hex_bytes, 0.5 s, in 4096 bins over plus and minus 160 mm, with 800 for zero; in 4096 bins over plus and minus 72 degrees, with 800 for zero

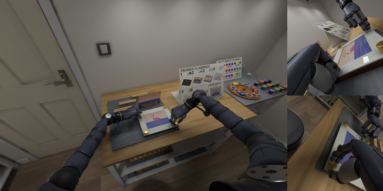R 215 599 409, -1 100 0, -96 0 -28, 21, tips 15 29 124, 24 65 125, 6 65 125, -10 40 66, -21 39 60. L -24 608 458, 53 80 29, -70 61 -37, 0, tips 21 -44 80, 17 -48 124, 6 -43 75, -10 -40 66, -22 -39 60. Base. Camera 646, 0 66 75, 100 0 0

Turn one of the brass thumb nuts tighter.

8007F98198007FB80EFFF81C8CE7B97EC7897E17F47967D68008077EB7FD8007E5800800800800800800FFF800800800800800800800800800800800800800800800800800800
